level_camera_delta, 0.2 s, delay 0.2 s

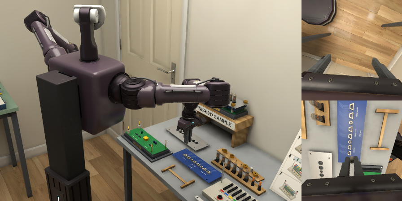R 187 819 1305, 1 100 0, -72 0 -69, 10. L -449 775 1740, 0 100 0, -77 0 64, 110. Base. Camera 1741, 0 42 91, 100 -1 0

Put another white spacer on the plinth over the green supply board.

R405495519501500501490 L500500500 B500500500
